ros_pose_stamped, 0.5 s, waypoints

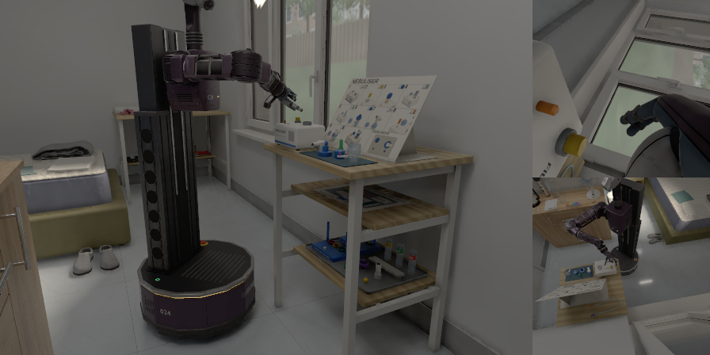R 415 173 927, 70 43 -57, -51 86 3, 81, tips 12 -9 103, 19 89 104, 5 83 106, -8 34 56, -17 33 50. Base. Camera 828 -1306 1024, -34 91 -25, 94 35 -1
pose: {position: {x: 0.4148, y: 0.1728, z: 0.9266}, orientation: {x: -0.227, y: 0.858, z: 0.134, w: 0.442}}
gripper: {position: 0.0806}
thumb: {thumb_x: 0.0123, thumb_y: -0.0095, thumb_z: 0.1034}
index: {index_x: 0.0193, index_y: 0.0886, index_z: 0.1045}
middle: {middle_x: 0.0046, middle_y: 0.0833, middle_z: 0.1063}
ring: {ring_x: -0.0082, ring_y: 0.0337, ring_z: 0.0555}
little: {little_x: -0.0174, little_y: 0.0330, little_z: 0.0497}
base: {forward: 0.0000, left: 0.0000, turn_left: 0.000}

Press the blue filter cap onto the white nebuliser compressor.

pose: {position: {x: 0.4309, y: 0.1524, z: 0.9356}, orientation: {x: -0.198, y: 0.879, z: 0.114, w: 0.418}}
gripper: {position: 0.0588}
thumb: {thumb_x: 0.0123, thumb_y: 0.0056, thumb_z: 0.1042}
index: {index_x: 0.0200, index_y: 0.0754, index_z: 0.1056}
middle: {middle_x: 0.0055, middle_y: 0.0765, middle_z: 0.1055}
little: {little_x: -0.0172, little_y: 0.0331, little_z: 0.0498}
